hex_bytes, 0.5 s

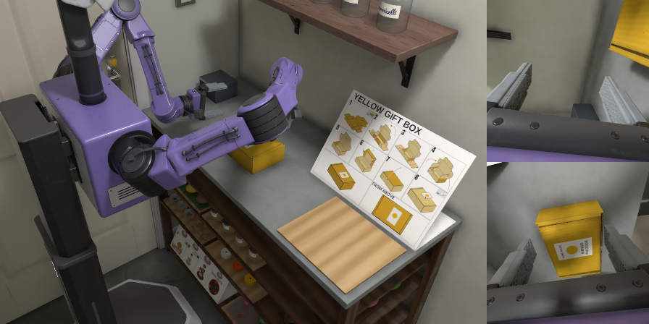R 100 816 1196, -11 98 13, -79 -1 -61, 94. L -74 825 1389, 84 14 52, -13 99 -4, 94. Base. Camera 980, 0 62 78, 100 -1 0

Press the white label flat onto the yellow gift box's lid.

done
